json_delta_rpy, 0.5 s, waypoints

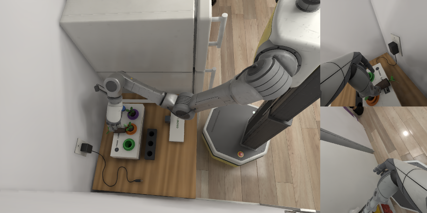R 119 -189 803, 81 51 -29, 7 -58 -81, 104, tips 9 -10 133, 25 112 135, 7 113 135, -11 113 131. L 640 490 1074, 13 11 -99, 38 -93 -5, 30, tips 13 -19 134, 16 -82 135, 7 -47 80, -11 -43 72. Base. Camera 182 645 2046, 27 -30 -92, -90 -41 -13

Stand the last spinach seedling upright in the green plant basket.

{"right": {"position": {"x": -0.3, "y": 0.5, "z": 0.1}, "rotation": {"roll": 0.0, "pitch": -0.1, "yaw": 0.0}, "thumb": {"thumb_x": 0.0, "thumb_y": 0.1, "thumb_z": 0.0}, "index": {"index_x": 0.0, "index_y": -0.1, "index_z": 0.0}, "middle": {"middle_x": 0.0, "middle_y": -0.1, "middle_z": 0.0}, "ring": {"ring_x": 0.0, "ring_y": -0.1, "ring_z": 0.0}}, "left": {"position": {"x": 26.2, "y": 25.6, "z": -17.9}, "rotation": {"roll": -11.4, "pitch": 12.0, "yaw": 1.5}, "thumb": {"thumb_x": 0.3, "thumb_y": 0.3, "thumb_z": 0.0}, "middle": {"middle_x": 0.0, "middle_y": 0.0, "middle_z": 0.1}, "ring": {"ring_x": 0.0, "ring_y": 0.0, "ring_z": 0.1}}, "base": {"forward": -0.1, "left": 0.0, "turn_left": 0.0}}
